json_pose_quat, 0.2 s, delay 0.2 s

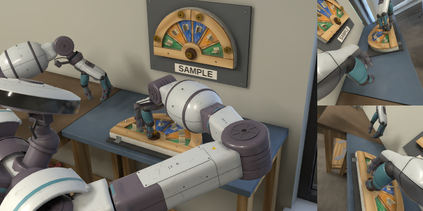R 631 204 918, 0 3 -100, 20 98 3, 25, tips 22 35 153, 34 81 154, 9 80 155. L 601 525 949, 1 1 -100, -74 68 0, 32, tips 22 -32 154, 34 -84 155, 9 -84 155. Camera -110 -924 1755, 51 72 -48, 80 -60 -5
{"right": {"position": [0.631, 0.204, 0.918], "rotation": [0.000, 0.099, 0.995, 0.015], "gripper": 0.025, "thumb": [0.022, 0.035, 0.153], "index": [0.034, 0.081, 0.154], "middle": [0.009, 0.080, 0.155]}, "left": {"position": [0.601, 0.525, 0.949], "rotation": [0.005, -0.401, 0.916, 0.001], "gripper": 0.032, "thumb": [0.022, -0.032, 0.154], "index": [0.034, -0.084, 0.155], "middle": [0.009, -0.084, 0.155]}}

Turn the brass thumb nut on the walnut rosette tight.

{"right": {"position": [0.646, 0.174, 0.919], "gripper": 0.015, "thumb": [0.022, 0.036, 0.153], "index": [0.034, 0.080, 0.154], "middle": [0.009, 0.080, 0.154]}, "left": {"position": [0.600, 0.525, 0.949]}}
